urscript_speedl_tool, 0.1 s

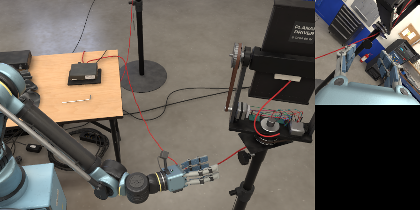R 174 939 637, 95 0 32, 27 -53 -80, 75. Camera 1887, 0 71 71, 100 0 0

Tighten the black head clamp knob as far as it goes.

halt
